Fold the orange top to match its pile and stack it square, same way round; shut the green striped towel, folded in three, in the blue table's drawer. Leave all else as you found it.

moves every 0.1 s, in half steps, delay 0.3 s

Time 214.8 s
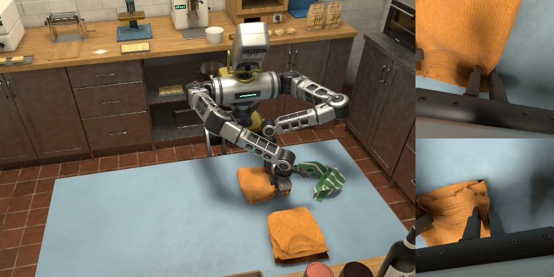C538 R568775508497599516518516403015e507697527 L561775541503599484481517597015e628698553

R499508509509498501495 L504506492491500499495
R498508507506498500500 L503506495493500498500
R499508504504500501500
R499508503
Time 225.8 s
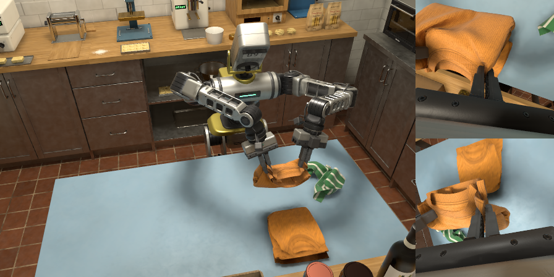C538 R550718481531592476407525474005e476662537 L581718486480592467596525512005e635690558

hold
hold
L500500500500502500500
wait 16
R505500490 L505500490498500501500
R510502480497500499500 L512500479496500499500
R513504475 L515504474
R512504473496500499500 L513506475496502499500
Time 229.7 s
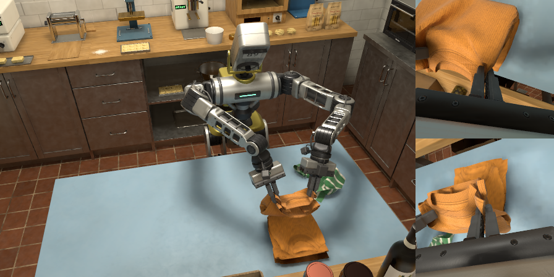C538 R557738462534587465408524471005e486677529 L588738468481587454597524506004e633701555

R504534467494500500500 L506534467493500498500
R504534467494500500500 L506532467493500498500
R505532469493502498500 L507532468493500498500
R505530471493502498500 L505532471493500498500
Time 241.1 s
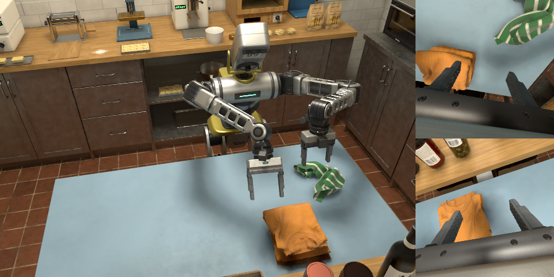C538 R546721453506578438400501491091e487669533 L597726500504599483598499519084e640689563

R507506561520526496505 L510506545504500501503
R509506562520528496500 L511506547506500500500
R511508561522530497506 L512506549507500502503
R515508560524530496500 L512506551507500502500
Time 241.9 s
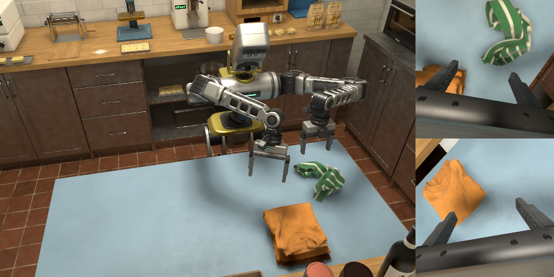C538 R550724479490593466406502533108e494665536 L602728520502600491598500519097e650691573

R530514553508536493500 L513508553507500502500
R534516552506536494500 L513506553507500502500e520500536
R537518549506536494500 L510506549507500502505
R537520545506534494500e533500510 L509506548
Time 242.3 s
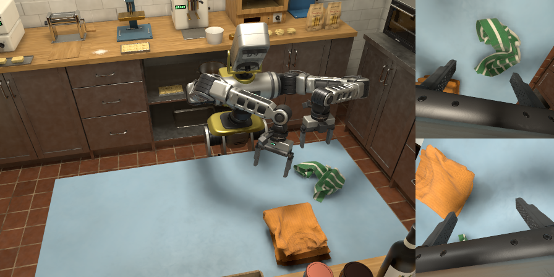C538 R555726492487597478418502557108e498664537 L604729532501600495598500519100e655693580

R539522542506532494500 L510506545504500501500
R540520540506530494500 L510504543506500500500
R541520535506528494500 L509504541507500502504
R540520531504526494500 L510504537
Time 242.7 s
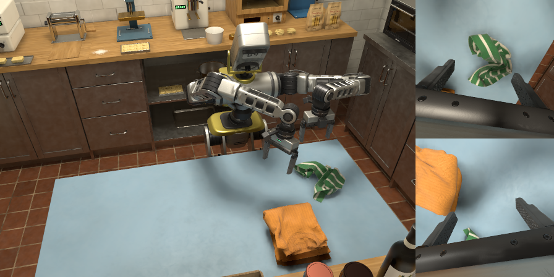C538 R563730502487598486436502577108e505664539 L607731543500600499598500519105e660694588

R536520528504524494500 L509504535504500501500
R531516524504522494500 L506504532504500501500
R527514519503518497500 L504504526504500501500
R516508512501510497500 L502502514
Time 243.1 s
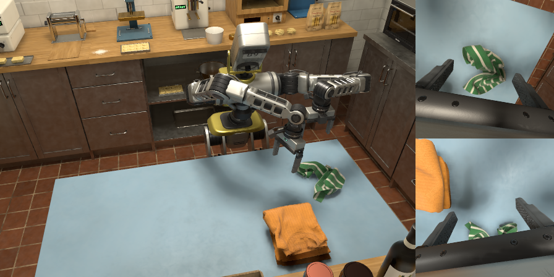C538 R572735510489599493454501589108e512666541 L609732552499600503598500519109e662696594

hold
R500500500
R500500500500500500500 L500500500
hold
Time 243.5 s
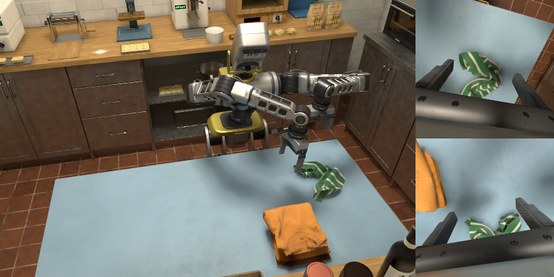C538 R576737514491599496464500593108e516669542 L610732556499600505598500519109e664697598

R494500502502494499500 L501500496
R487500504502486499500 L501500491500500500495
R482498504502482499500 L503500489
R482498504501480497495 L503502489498500501496
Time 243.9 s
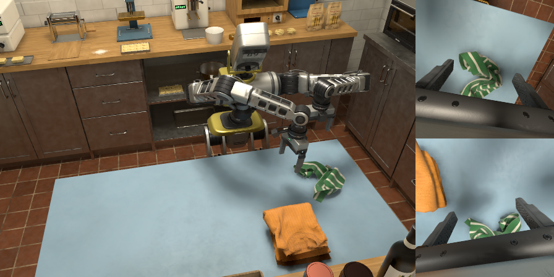C538 R576737514491599496464500593108e516668542 L610732556499600505598500519109e664697598

R482500504501480497500 L503502489
R481500506502480499500 L502500487499500498496
R481500506502478499497 L501502485499500498500
R479500507502476499494 L503502484498500501495
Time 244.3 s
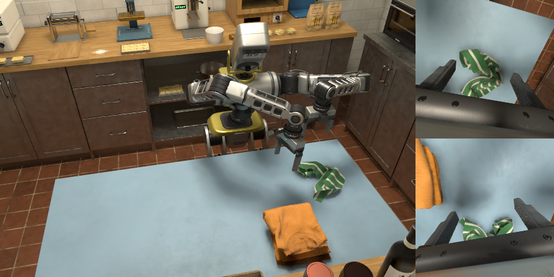C538 R573737515493600496451500587103e511667540 L610733554498600504598501519101e663697597

R479500507502474499500 L503502482
R479500507501474497497 L503504482500500500495
R479500507503472497500 L502504480499500498500
R479500507504472499496 L504504480497500499495
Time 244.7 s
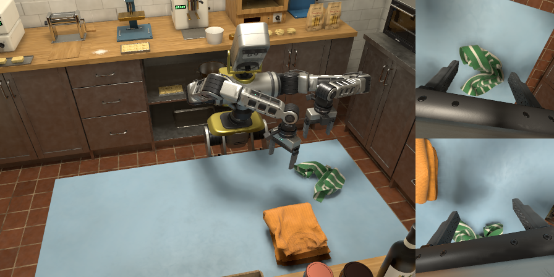C538 R568737516494600496436499577097e505665539 L611733550499600504598501519092e663697595

R480500509504472499500 L503506478
R482500508504470499496 L503506478498500501495
R483500506501468497500 L503506476
R483500507501468497496 L505506475499500498494
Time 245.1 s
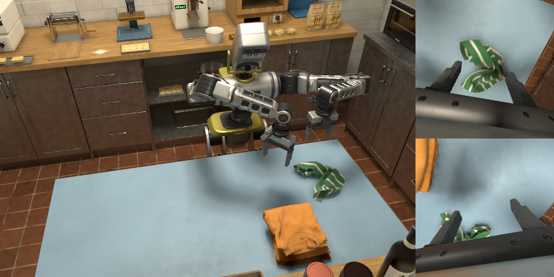C538 R564737517496600497423499564090e499665537 L611734546499600503598500519082e662697593

R486500509504468499500 L505508475e494494487
R488500508504468499496 L504508473498500501494
R490500509501466497500 L503506472
R492500507502466499495 L503508472498500501494
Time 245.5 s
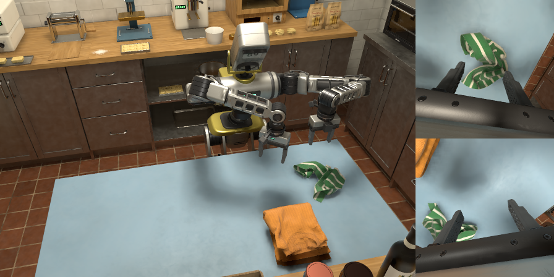C538 R560737519499600498409499541082e493665536 L612735541500600502598500519071e661697590

R494502506502464499500 L503510472497500499500
R494502508500464500496 L505510471497500499494
R492502509500464500500 L503510470
R494502508500462500495 L505510469498500501495
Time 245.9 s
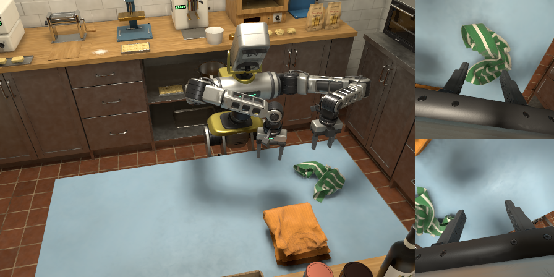C538 R558737521500600500401500516073e489667534 L613737534499600501598500519059e660697587

R494504508500462500500 L504510467
R494504508500464500496e493502498 L504510467499500498496
R496504506500464500500 L501512464
R496504506500462500495 L499514458500500500496
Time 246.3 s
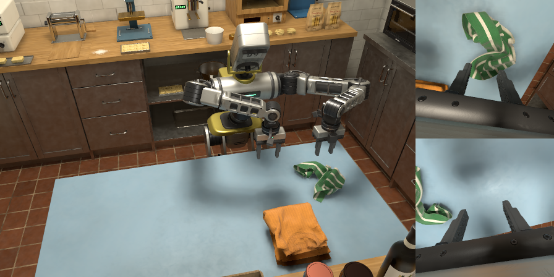C538 R556738523500600500401500487064e487668533 L614739528499600500598501519048e658698584

R496506506500462500500 L498514454
R497504503500464500496 L495516453500500500496
R499504503500464500500 L495518451
R499504503500464500500 L495518453498500501495
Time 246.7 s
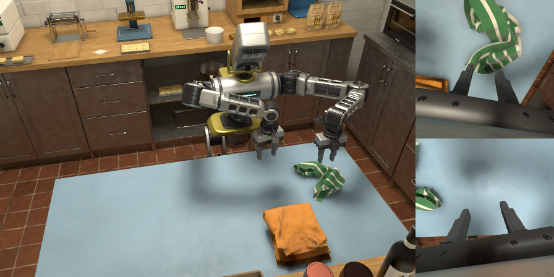C538 R555739524500600500409500459055e485670532 L615742519500600500598500519040e655699578

R499506503500464500500 L495518458
R501506502500464500496 L493520460499500498497
R502504499500464500500 L493520465
R502504499500466500500 L493520473498500501496
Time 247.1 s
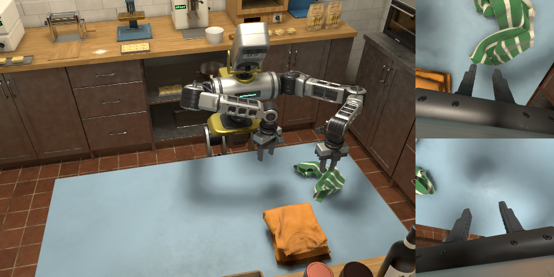C538 R555739525500600500422500438051e484672531 L614745510500600500598500519031e650700571

R502506499500466500500 L496522480
R503506501500466500497 L496522487
R502504499500468500500 L495522491
R503504501500470500500 L496522493500500500500
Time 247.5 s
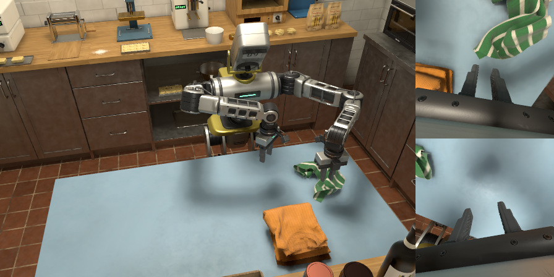C538 R555741525500600500444500417047e484675530 L612750501500600500598500519024e646702565

R503506501500470500500 L496524495
R503508501500470500497 L496524495
R503506501500472500500 L497524497e497502497
R503504501500474500500e506500500 L497524499
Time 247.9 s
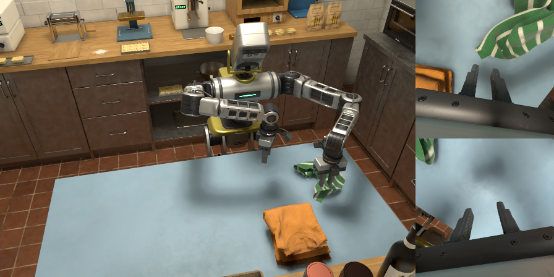C538 R556742525500600500466500406044e484677529 L611755499500600500598500519024e644704564

R504504501500476500500 L497524497
R504506501500476500500 L497526499
R503506501500478500500 L497524499
R503504501500480500497 L497520499
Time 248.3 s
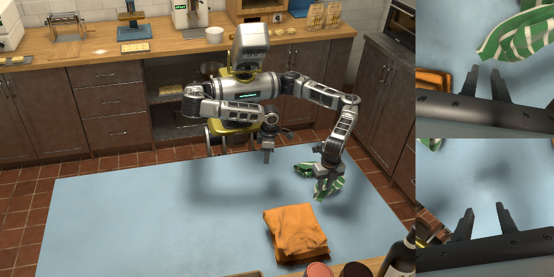C538 R556743525500600500487500401041e484678528 L611761499500600500598500519024e644705563

R503504501500480500500 L500520500
R504504499500482500500 L500518500
L500510500
R500500500500498500500
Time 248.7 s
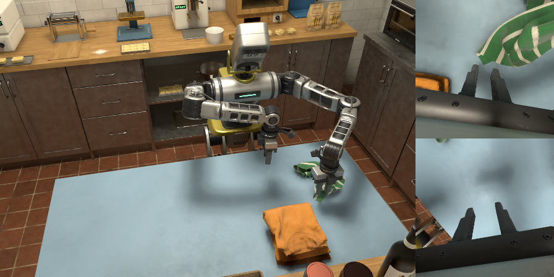C538 R557744525500600500502500400038e485680527 L610765498500600500598500519024e643707563

L500500500
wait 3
L500506500
L498514501
L499520503
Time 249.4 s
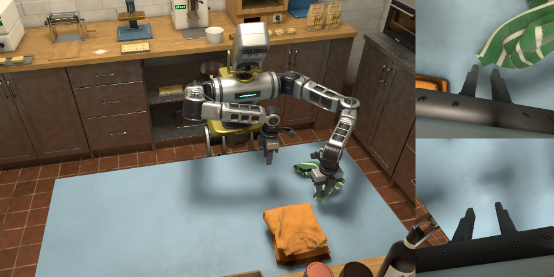C538 R557745525500600500510500401038e486680527 L610768498500600500598500519024e643708563

L499520504
L499520504
L499520504502500499500
L500520506
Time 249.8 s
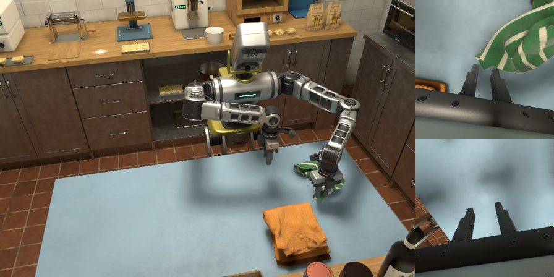C538 R557745525500600500510500401038e486680527 L610771499500600500598500519024e643710563

L497516505
L499508503
hold
hold
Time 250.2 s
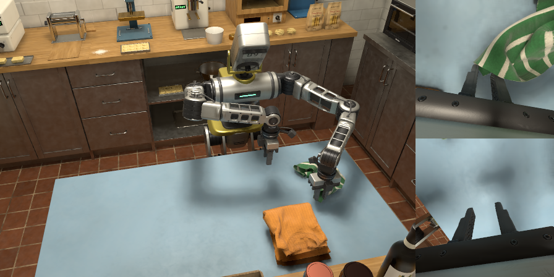C538 R557745525500600500510500401038e486680527 L610775500500600501598500519024e643711563

L500500500
L500504500
L500506500
L500506500
L500506500
hold
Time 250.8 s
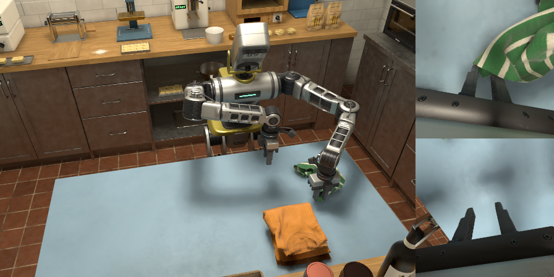C538 R557744525500600500510500401038e486680527 L610776500500600501598500519024e643712563

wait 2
L500506500500500500495
L501506502
L501506502500500500495
L501506502500500500497
hold
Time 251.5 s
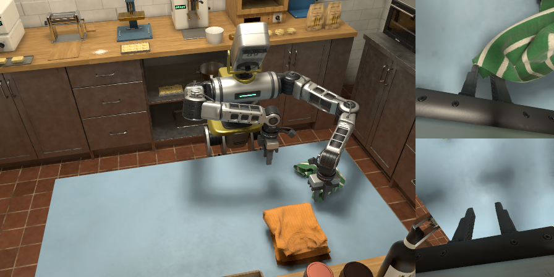C538 R557744525500600500510500401038e486680527 L609777500500600500598500519024e643712563

hold
L501506502502500499496
hold
hold
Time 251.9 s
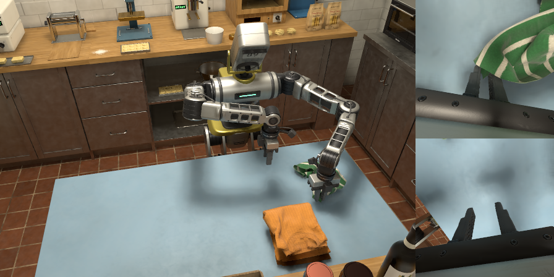C538 R557744525500600500510500401038e486680527 L609777500500600500598500519016e643712563

hold
L501506502500500500496
hold
L501508502
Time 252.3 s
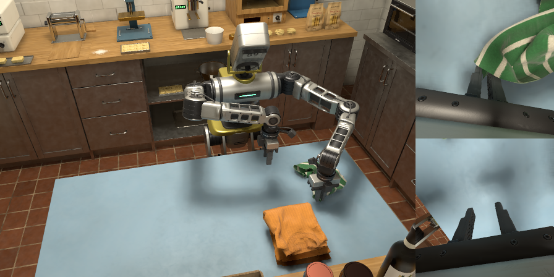C538 R557744525500600500510500401038e486680527 L609777500500600500598500519012e643712563

hold
L501508504502500499495
hold
hold
hold
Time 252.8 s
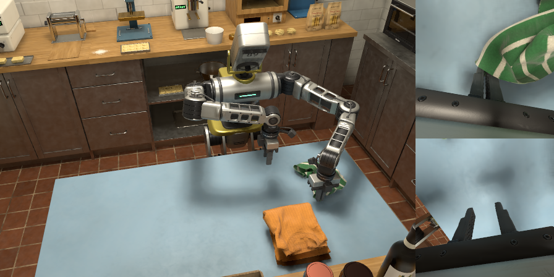C538 R557744525500600500510500401038e486680527 L609777500500600500598500519006e643712563

L501506502
hold
L501508502
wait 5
L502502499500498500500
L504498494500496500500
R502500499501498502500 L505492490500494500500
R503500501 L505486488500494500500
R505502503 L506484487500494500500
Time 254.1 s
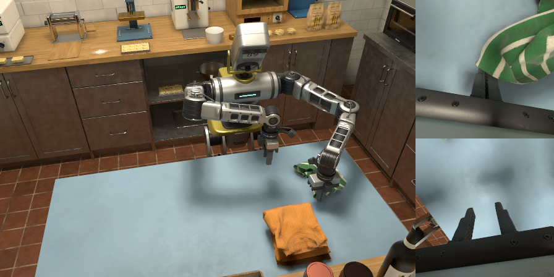C538 R557745525500600500510500401038e486680527 L610777500500600500598500520002e643712563

R506502500 L509484489500494500500
R508500499500498500500 L511482490500492500500
R509500501 L514480491499488498500
R512500505500498500500 L520476496499482498500
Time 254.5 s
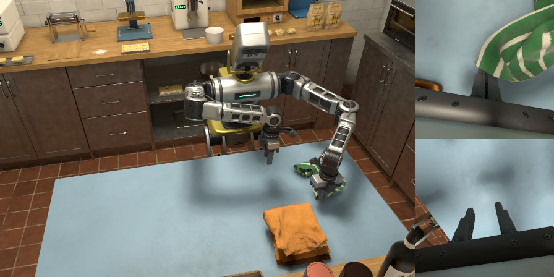C538 R558745526500600500511500401038e487680527 L611774497500600500597500524002e642711562

R518502505500496500500 L527474498500476500500
R529504505 L535472499500472500500
R542508505500496500500 L540474502500470500500
R551512509 L541476504500470500500
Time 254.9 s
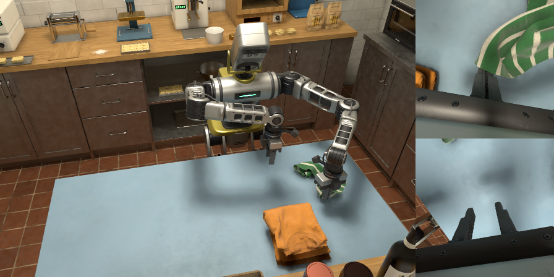C538 R560745526499600500513500401038e489681527 L615769496500600500594500535002e642709562

R558514511500496500500 L540480506500472500500
R562516511499496498500 L533484506500476500500
R564518509499496498500 L529488505500480500500
R559520508500496500500 L525490507500480500500
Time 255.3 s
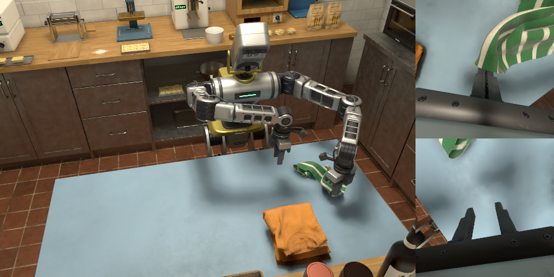C538 R570747528499600500515500401038e497682528 L624763496500600500584500555002e645707565

R553522508500496500500 L523492507500480500500
R545522509 L523492507500482500500
R538524507 L521492506500484500500
R533528504 L517494507500484500500
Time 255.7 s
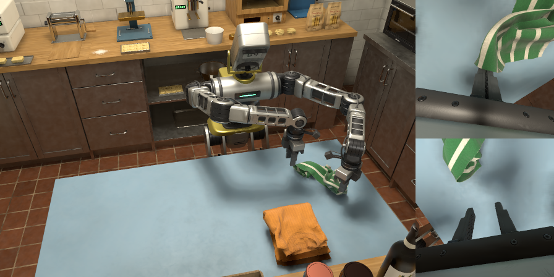C538 R584751530499600500519501402038e511686531 L630761498500600500573500568002e648706567

R530532503 L515496508500484500500
R527532504 L513496508500486500500
R524530503 L513498508500488500500
R520528502 L511500507500490500500
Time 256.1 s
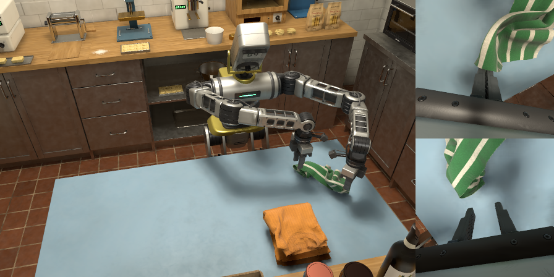C538 R591756531499600500519500402038e520691534 L634759499500600500565500576002e650705570

R515524501 L508500506500490500500
R509514501
hold
hold
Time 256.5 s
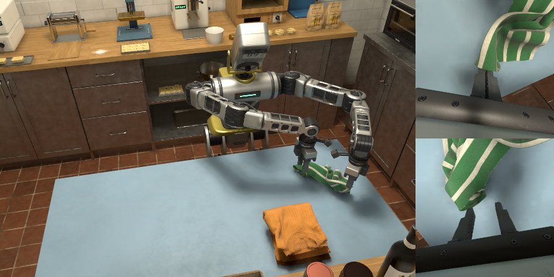C538 R597763532499600500519500402038e526696536 L637759501500600500557500582002e651705572

R499506498
R499514496
R497520497
R497522497
R499524498499500498500
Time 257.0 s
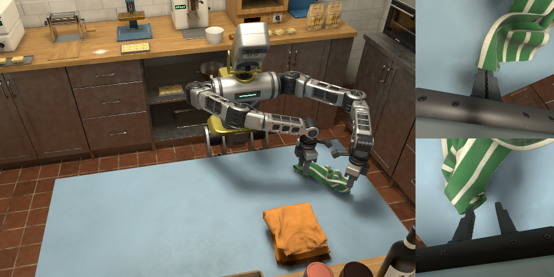C538 R597764532500600500519500402038e527697537 L637759502500600500556500583002e652705572

R502524499
R500524500
R502524499
R502520499
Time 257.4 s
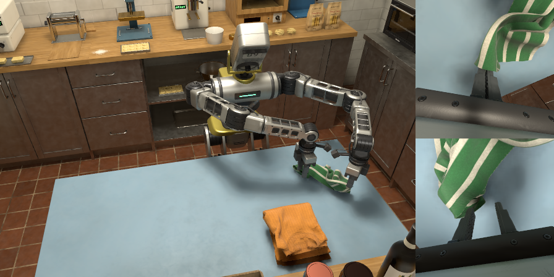C538 R597770531500600500519500402038e527700536 L637759502500600500556500583002e652705572

R503516501
hold
hold
R500500500
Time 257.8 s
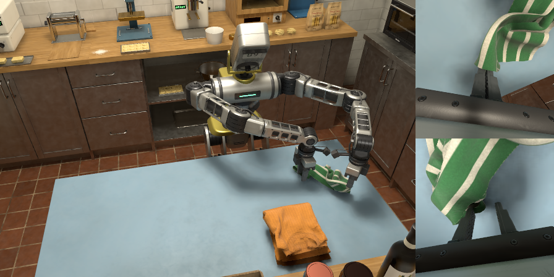C538 R597775531500600500519500402038e527703537 L637759502500600500556500583002e652705572

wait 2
R500502500
R500504500
R500506500
R500506500
R500506500
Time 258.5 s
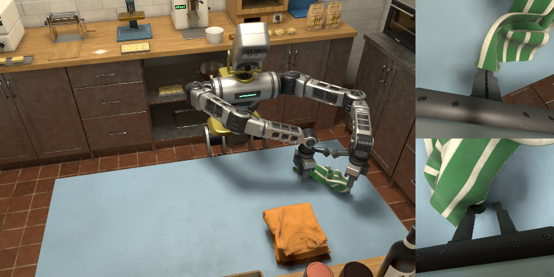C538 R598776531500600500519500402038e528704537 L637759502500600500556500583002e652705572

R500506500500500500491
hold
hold
hold
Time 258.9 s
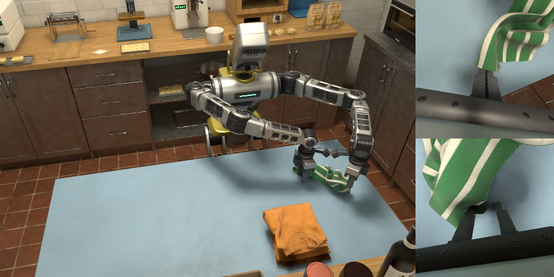C538 R598777531500600500519500402038e528704537 L637759502500600500556500583002e652705572

R499506498500500500490
hold
R499504498500500500490
hold
R499506498498500501495
